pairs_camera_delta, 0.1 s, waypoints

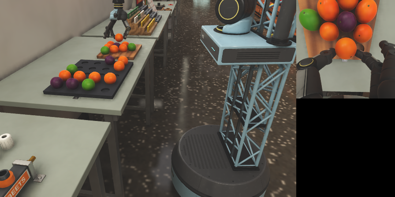R -198 -435 1552, -1 92 38, -98 -8 16, 47, tips 0 -37 176, 30 95 176, 0 34 178, -30 95 176. Camera 1318, -2 -86 -51

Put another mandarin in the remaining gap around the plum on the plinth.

position x=+0 y=+4 z=+1 rotation rx=+0.2 ry=-0.6 rz=-0.2 grip=-14 thumb thumb_x=+0 thumb_y=+7 thumb_z=-2 index index_x=+0 index_y=+0 index_z=+0 middle middle_x=+0 middle_y=-12 middle_z=-3 ring ring_x=+0 ring_y=+0 ring_z=+0
